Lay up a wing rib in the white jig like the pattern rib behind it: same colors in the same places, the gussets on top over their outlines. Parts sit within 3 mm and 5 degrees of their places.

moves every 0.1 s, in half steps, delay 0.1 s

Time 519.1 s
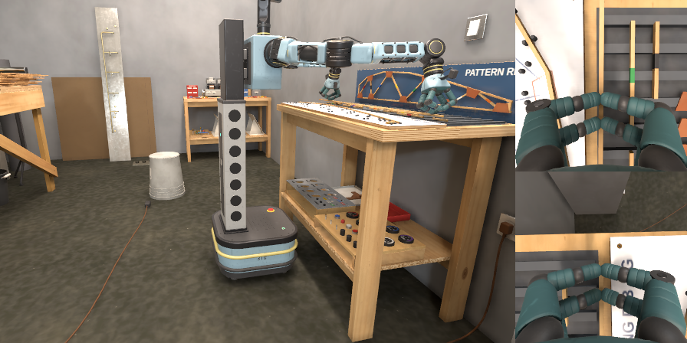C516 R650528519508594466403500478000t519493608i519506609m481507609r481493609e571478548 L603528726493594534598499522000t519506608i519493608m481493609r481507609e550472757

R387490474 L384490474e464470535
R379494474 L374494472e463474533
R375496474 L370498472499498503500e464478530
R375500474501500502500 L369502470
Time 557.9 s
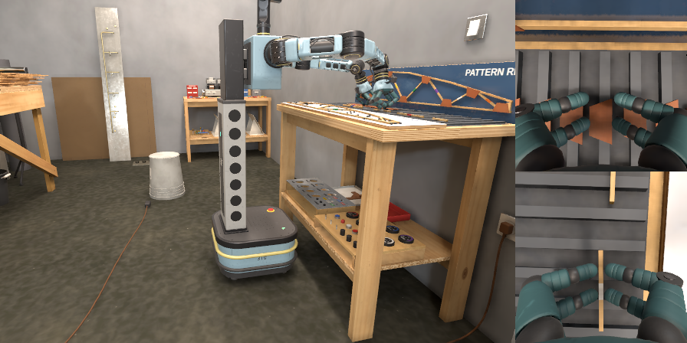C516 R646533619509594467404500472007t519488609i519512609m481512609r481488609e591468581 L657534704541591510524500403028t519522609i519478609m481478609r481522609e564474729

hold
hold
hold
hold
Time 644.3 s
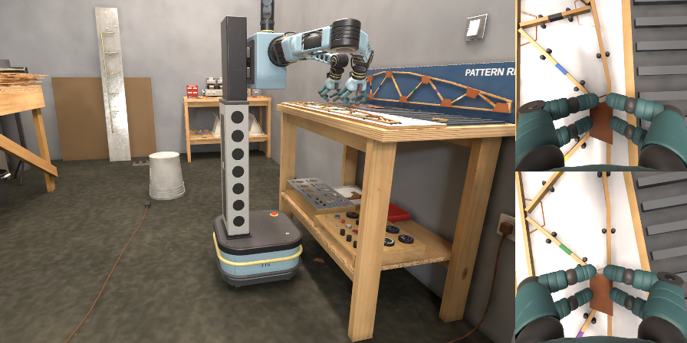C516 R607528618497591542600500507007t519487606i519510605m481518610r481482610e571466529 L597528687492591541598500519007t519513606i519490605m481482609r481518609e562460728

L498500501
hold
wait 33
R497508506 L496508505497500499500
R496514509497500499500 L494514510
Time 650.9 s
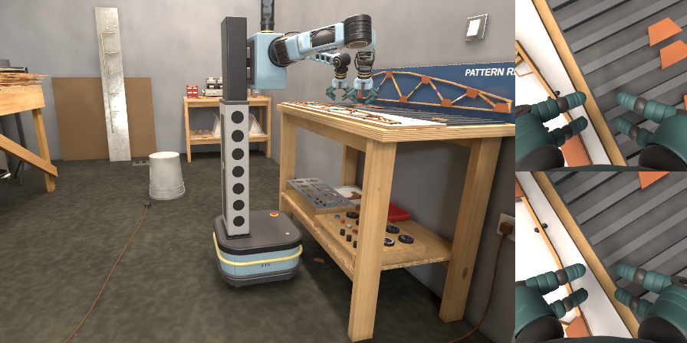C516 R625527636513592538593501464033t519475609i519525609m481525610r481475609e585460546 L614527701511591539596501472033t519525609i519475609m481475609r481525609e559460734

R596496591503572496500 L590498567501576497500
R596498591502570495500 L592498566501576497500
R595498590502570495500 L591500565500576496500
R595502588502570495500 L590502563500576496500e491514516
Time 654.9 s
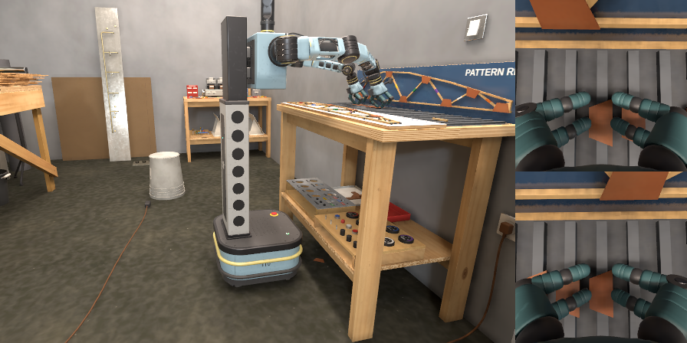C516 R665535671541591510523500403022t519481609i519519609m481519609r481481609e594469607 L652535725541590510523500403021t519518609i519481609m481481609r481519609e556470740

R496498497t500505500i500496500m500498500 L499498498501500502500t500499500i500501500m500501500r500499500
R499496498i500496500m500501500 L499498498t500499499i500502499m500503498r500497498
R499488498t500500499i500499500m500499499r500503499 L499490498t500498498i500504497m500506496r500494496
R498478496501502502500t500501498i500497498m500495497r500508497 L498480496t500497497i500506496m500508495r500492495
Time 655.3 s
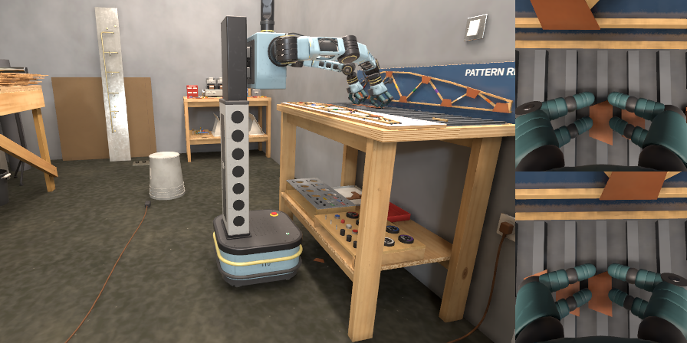C516 R664535670541591510523500403012t519487609i519515608m481517609r481480609e594469607 L652534725541591510523500403015t519515609i519485609m481482610r481518610e556470740

R492466484500504500500t500503498i500495497m500491496r500510496 L493466490499504498500
R487460466500508500500i500494497 L482460480500508500500i500502498
R477464435500516500500i500496498 L470462464500518500500
R469472403500526500500m500491495r500509495e512444408 L457470446500526500500
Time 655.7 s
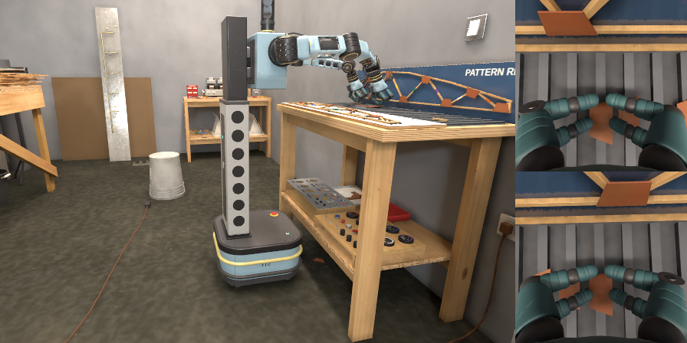C516 R664530669541591509521500402005t519489607i519511606m481518610r481481609e594466604 L651530724541591509522500402007t519513606i519490605m481482610r481518609e555468741

R458484370501536502500e507442385 L446482429500534500500
R451492349501542502500e498444377 L436490419500540500500
R446498339501544502500 L431496412500544500500
R444500335499546503500 L427498410498546501500
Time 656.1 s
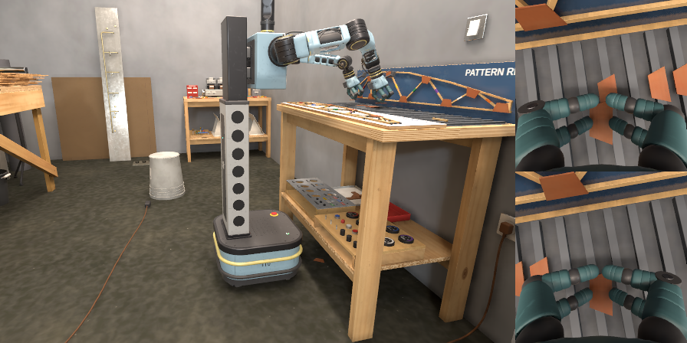C516 R658527650543590502504500400003t519490607i519509605m481517610r481481610e596456586 L643527714543590502505500400007t519512606i519489605m481482609r481518609e551465745

R443500333499546503500 L426500408498546501500
R441500334497546504500e465492376 L426500408499546503500e487494509
R441500334499546503500e458508375 L424500409499546503500e492494506
R441502334499546503500e450526372 L424500409499546503500e494494501
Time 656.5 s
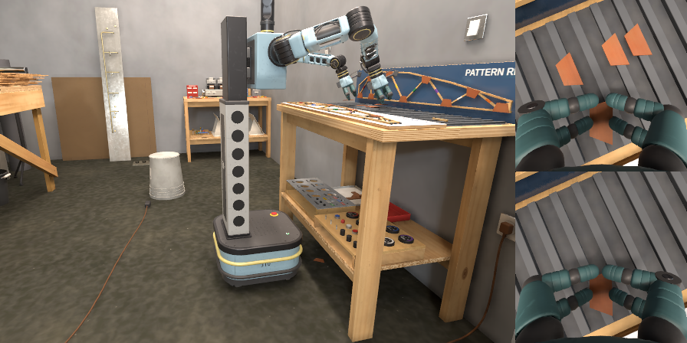C516 R649527623542590492479501402003t519490607i519509605m481517610r481481610e591451564 L631526699542590491479501402007t519512606i519489605m481482609r481518609e547464749

R442502336499548503500e440540375 L424500409498546501500
R442502336497548504500e430548381 L422500410498546501500
R442500336496548502500e421556390 L422500410498546501500
R439500335496546502500e410556399 L423500412499546503500
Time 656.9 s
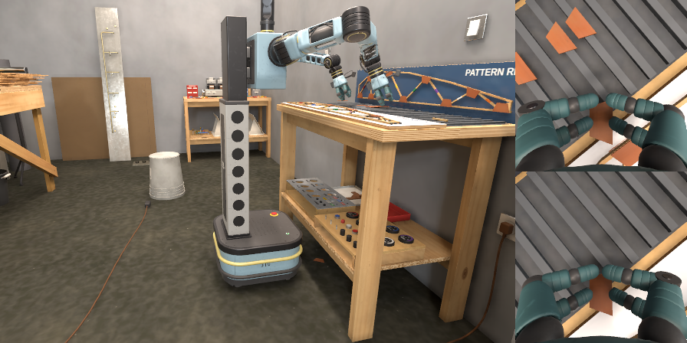C516 R640527596538591482454502411003t519490607i519509605m481517610r481481610e581456542 L619526684538590481454501411007t519512606i519489605m481482609r481518609e547463749

R439500335496546502500 L423500412499546503500
R438502338496546502500 L422500413498546501500
R438500338498548501500 L420500414498546501500
R438500338498548501500 L420500414498546501500
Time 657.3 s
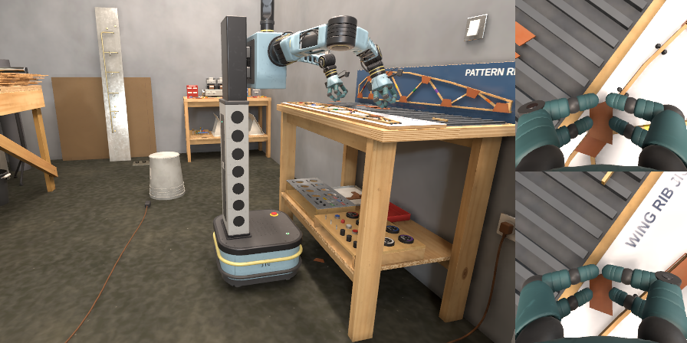C516 R630527568532591473433501426003t519490607i519509605m481517610r481481610e564465525 L606526669531591472433500426007t519512606i519489605m481482609r481518609e548463748

R437500339498548501500 L420498414498546501500
R437500339496548502500 L420500414500546500500
R437500339497546504500 L421500415500546500500
R436500342497546504500e409546492 L423502419500546500500
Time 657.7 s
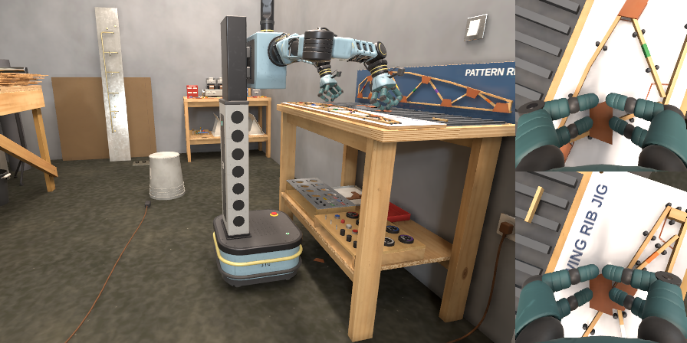C516 R620527542524591466416502446003t519490607i519509605m481517610r481481610e544476517 L593526654523591465416500446007t519512606i519489605m481482609r481518609e553463743

R439500351496542502500e424540498 L425502424498542501500e533500455
R446500370496538502500e439532501 L435504433498538501500
R458500400496530502500 L449504450498528501500
R470498432498522501500 L464502467498520501500
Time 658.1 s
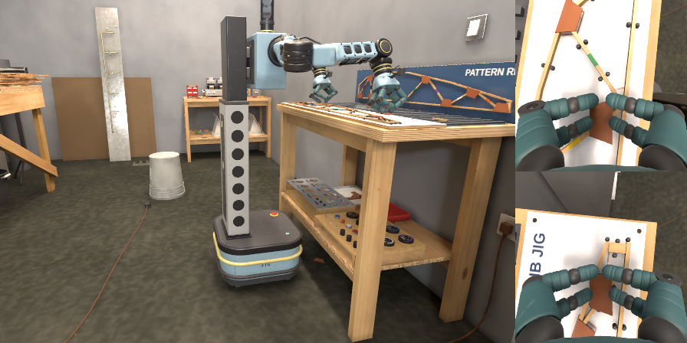C516 R611527517514591461405501467003t519490607i519509605m481517610r481481610e530483516 L581527640514591460405500468007t519512606i519489605m481482609r481518609e558463736

R482498462 L480500484
hold
hold
hold
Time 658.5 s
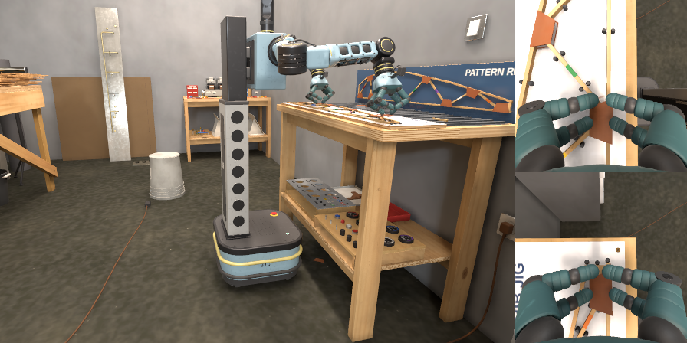C516 R607527508510591460403500476003t519490607i519509605m481517610r481481610e527484516 L576527636510591459403500477007t519512606i519489605m481482610r481518610e560464733

hold
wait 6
R498498505 L497500504
L498500505
hold
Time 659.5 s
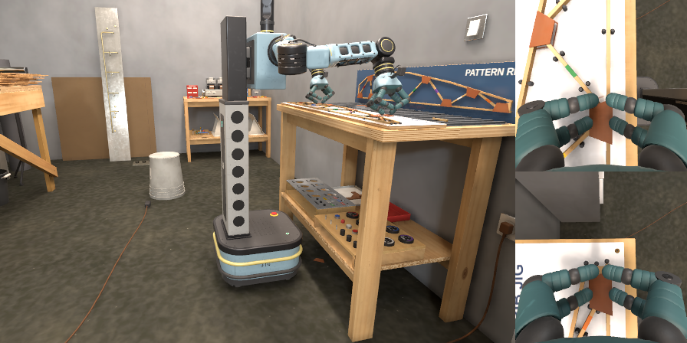C516 R607527508510591459403500477003t519490607i519509605m481517610r481481610e527484516 L576527636510591459403500477007t519512606i519489605m481482610r481518610e560464733

hold
hold
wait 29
L499508494504500500500
L499516489507498501500
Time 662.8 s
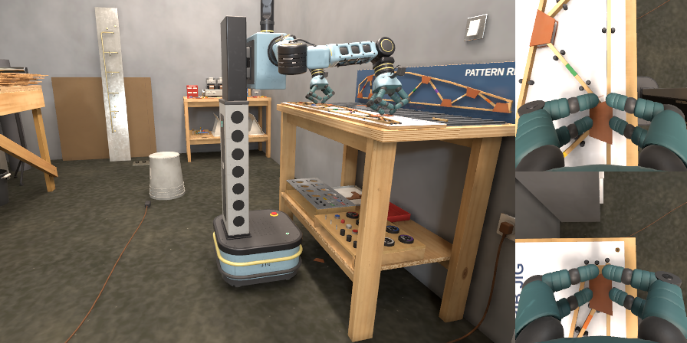C516 R607527508510591459403500477003t519490607i519509605m481517610r481481610e527484516 L577527636510591459403500477007t519512606i519489605m481482610r481518610e560464734

L500520491
L500518496
L500514500
L498512501500500500500
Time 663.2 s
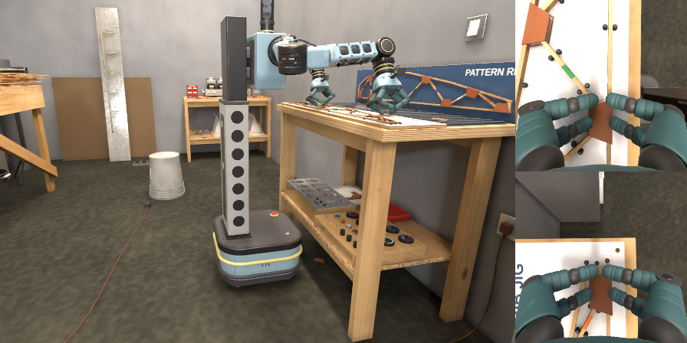C516 R607527508510591460403500477003t519490607i519509605m481517610r481481610e527484516 L577531635509592462403500476007t519512606i519489605m481482610r481518610e562464730

hold
hold
L498502501
hold
hold
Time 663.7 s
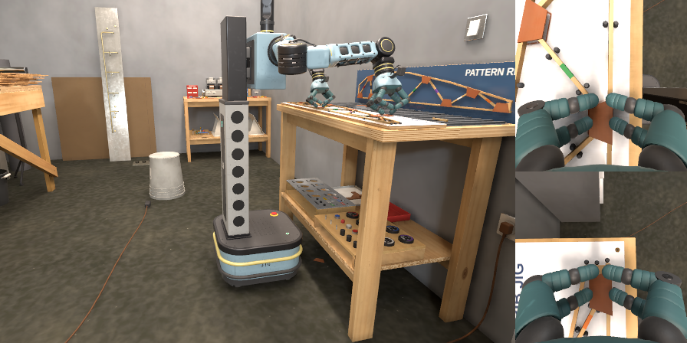C516 R607527508510591459403500477003t519490607i519509605m481517610r481481610e527484516 L577532635509592462403500476007t519512606i519489605m481482609r481518609e562465730

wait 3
L496502502500500500500
Lm500507495r500493495
L498500501t500503501i500496502m500504497r500496497
Lt500509502i500490503m500498499r500503499
Lt500512503i500487504m500494500r500506500
Li500489503m500493500r500507500
L496494502r500505501
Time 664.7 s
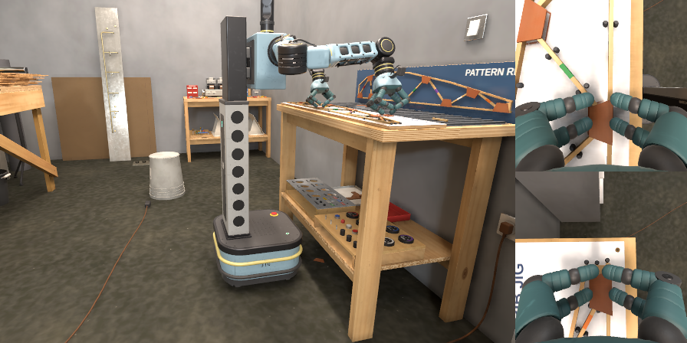C516 R607527508510591459403500477003t519490607i519509605m481517610r481481610e527484516 L577532635509592462403500476021t519520608i519482608m481480609r481520609e562465730

L499486503
L509478509500494500500m500499500
L523474517500486500500
L549476533500472500500
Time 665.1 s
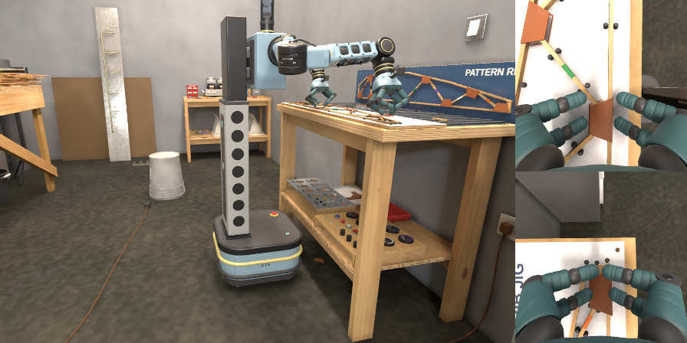C516 R607527508510591459403500477003t519490607i519509605m481517610r481481610e527484516 L577530635509592462403500475033t519525609i519476609m481475609r481524609e562464730

L574482549499460498500
L598490565499448498500
L613494576499440498500e484492525
L620498581499436498500
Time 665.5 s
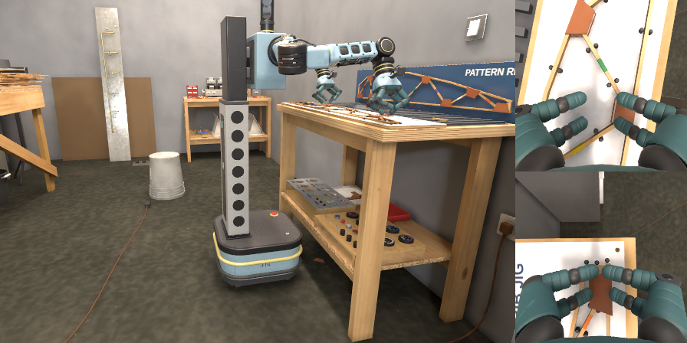C516 R607527508510591460403500477003t519490607i519509605m481517610r481481610e527484516 L588527642517592464410500456033t519525609i519476609m481475609r481524609e559463734

L624498583499432498500
L623498586501432497500
L622498589501432497500
L622498589500432496500
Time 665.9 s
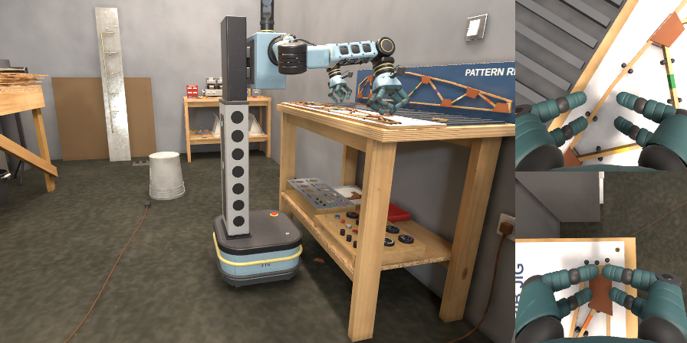C516 R607527508510591459403500477003t519490607i519509605m481517610r481481610e527484516 L609527655529592472432499427033t519525609i519476609m481475609r481524609e558463737

L622500589500432496500
L620500588500432496500
L618500589501430497500e524500460
L618502589503432496500
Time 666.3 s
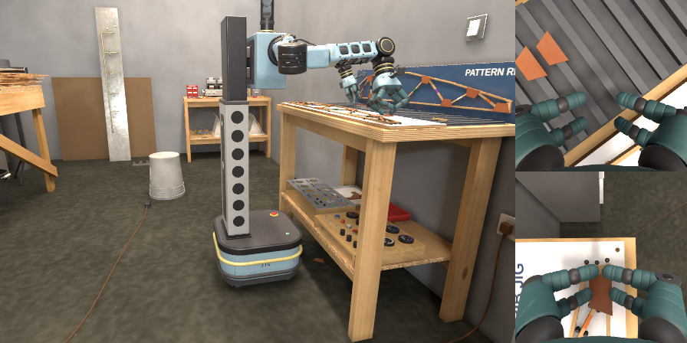C516 R607527508510591459403500477003t519490607i519509605m481517610r481481610e527484516 L630527670537592485465499406033t519525609i519476609m481475609r481524609e559464735

L614502586503432496500
L604504580502438495500
L591506572502446495500
L568506555502458495500
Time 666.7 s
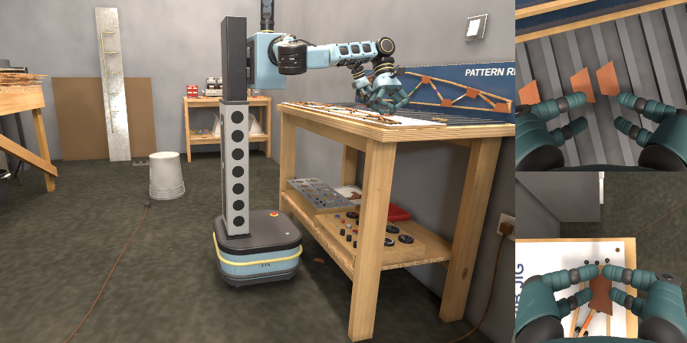C516 R607527508510591459403500477003t519490607i519509605m481517610r481481610e527484516 L650528685540592501503500400033t519525609i519476609m481475609r481524609e564466726

L544504536503472496500
L522502520503484496500
hold
hold
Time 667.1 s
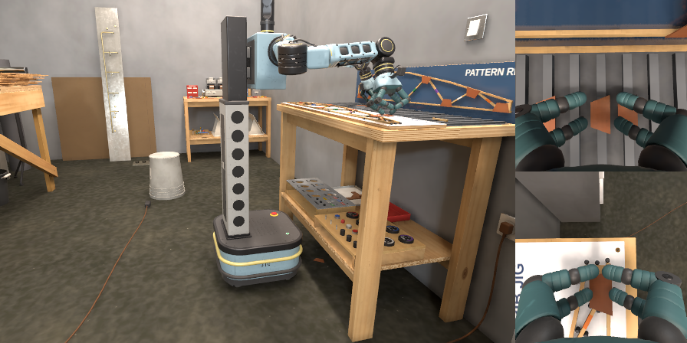C516 R607527508510591459403500477003t519490607i519509605m481517610r481481610e527484516 L659529692540591509522500402033t519525609i519476609m481475609r481524609e567468718

hold
hold
hold
hold
hold
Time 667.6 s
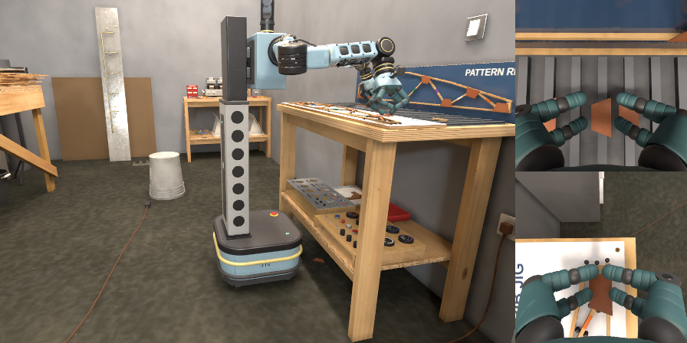C516 R607527508510591459403500477003t519490607i519509605m481517610r481481610e527484516 L660529692541591510523501403033t519525609i519476609m481475609r481524609e567468718

hold
R500506496 L496506500m500501500
R502514490503500501500 L496514500t500498499i500503499m500504499r500497499
R502520490 L497520499498500501500t500497500i500502500m500503500
R500518496 L498520501t500498499i500503499m500503499
R497514499 L498518501t500500501i500501500m500500501r500499500
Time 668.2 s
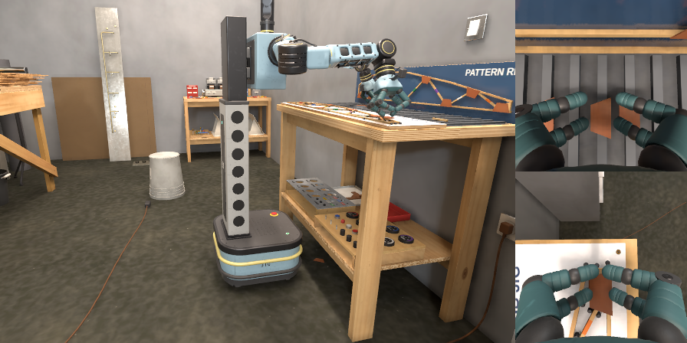C516 R608529507509591460403500477003t519490607i519509605m481517610r481481610e527484516 L659531692541591510523500403030t519523609i519477609m481478609r481523609e567469718

R498510501 L496516502t500499500
R498508501 L496512502
L496510502t500499500
hold
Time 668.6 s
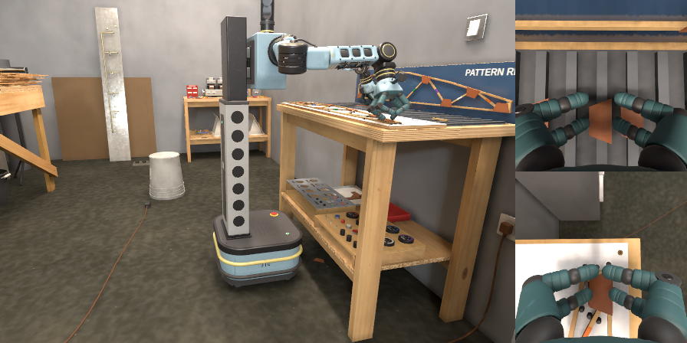C516 R608531506509591461403500477003t519490607i519509605m481517610r481481610e527484516 L659534692541591510523500403028t519522609i519478609m481478609r481522609e567471717

hold
hold
hold
L498500501t500495500i500505500m500505500r500495500
R498500501t500496501i500504502m500495497r500506497
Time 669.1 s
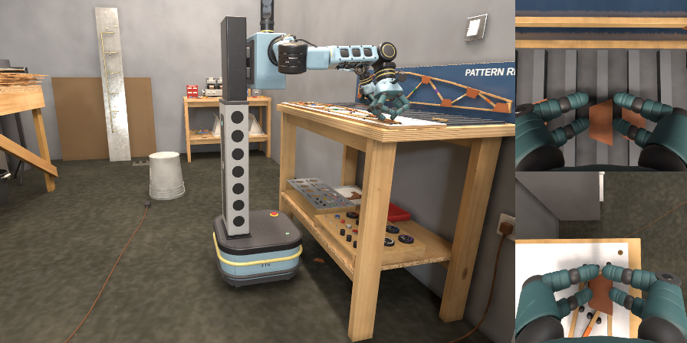C516 R608531506509592461403500477003t519490607i519509605m481517610r481481610e527484516 L659535692541591510523500403028t519522609i519478609m481477609r481522609e567471717

Rt500490502i500511503m500502498r500499498 Lt500495500i500505500m500505500r500495500
Rt500486503i500515504m500507500r500494500 Lt500495500i500505500m500500499r500495500
R496496502i500513503m500508500r500493500 L498498501t500495500i500505500r500495500
R499488503m500506501 L496496502t500499499i500501499m500502499r500499499
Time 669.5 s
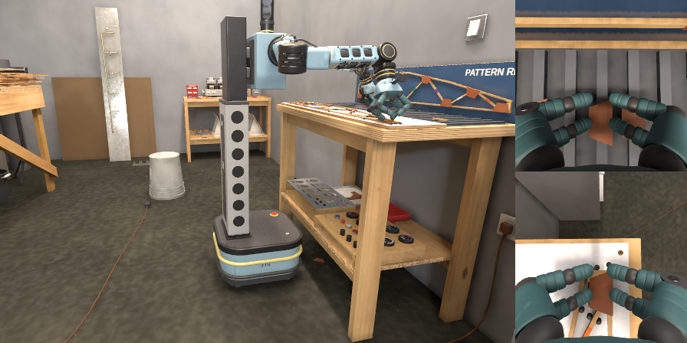C516 R608532506509592461403500477019t519482608i519517608m481519609r481481609e527484516 L659534692541591510523500403016t519516609i519483609m481481609r481518609e567471717

R503478505r500497500 L496490502t500500498i500502498m500506497r500497497
R511472508r500499500 L495480503499498498500t500499498i500504497m500509496r500495496
R525474514 L488468507499494498500t500498498i500504497m500509496r500493496
R541480521502500499500 L477460512500486500500
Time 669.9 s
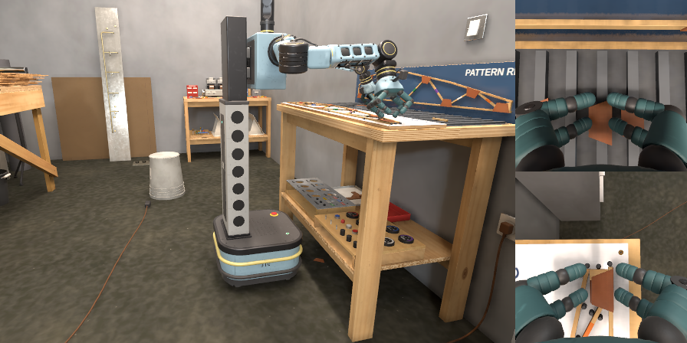C516 R609529507509591461403500477033t519476610i519524610m481525610r481475609e528483516 L659533692541591510523500403011t519514608i519487607m481481609r481517609e567471717

R556488529 L457462525500472500500
R565494533503500501500 L434472538500456500500m500508495
R571496535 L413484549500442500500r500493495
R572498537 L396492556500432500500
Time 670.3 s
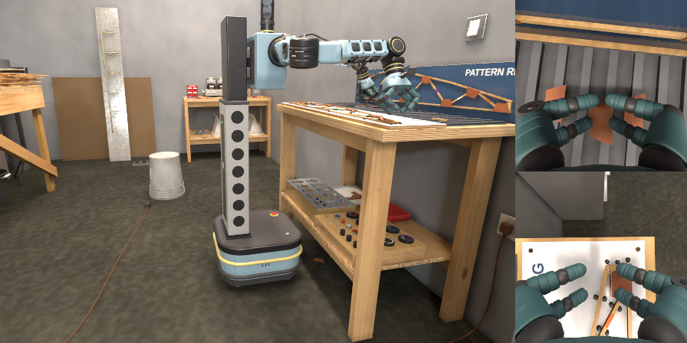C516 R619527511508592462403499477033t519476610i519525610m481525610r481475609e541477516 L652527697539590516540499408007t519512606i519489605m481481609r481518609e563464727

R572498537502500499500 L386498559499428503500
R573498536504500498500 L383500560499424503500
R573498536 L380500560500424504500
R574498537e576462536 L380500560502424504500
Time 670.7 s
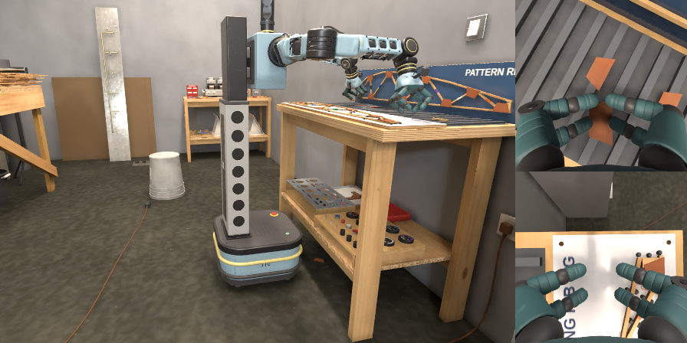C516 R629527516508592463403499477033t519476610i519525610m481525610r481475609e551473518 L636527705532591528569498428007t519512606i519489605m481482609r481518609e559461735

R573498538502500499500 L379500558502424504500
R573496536 L378500556502422504500
R573496536504500498500 L377500554499422503500e457490543
R573498536 L376500553500422504500
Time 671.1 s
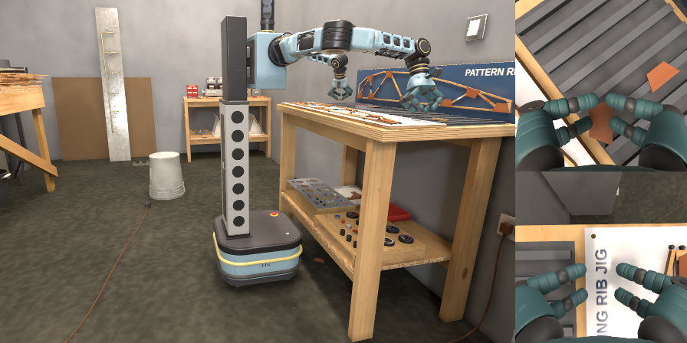C516 R642527522507593464403499477033t519476610i519525610m481525610r481475609e564467525 L616527715517591539593498463007t519512606i519489605m481482609r481518609e552459743

R573500536 L376502553500422504500
R571504535 L378504552500424504500
R568506534502500499500 L387504547502430504500
R559506530 L399504540502436504500
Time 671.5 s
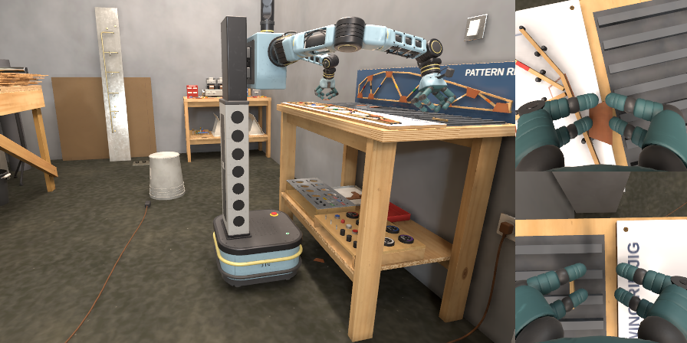C516 R655528528507593465403499478033t519476610i519525610m481525610r481475609e576464534 L596527723499591541600499506007t519512606i519489605m481482609r481518609e543458752

R544506524 L422504528502452504500
R529504516501498497500 L444502519499466503500
R515502508 L469502510499480503500
R506500503
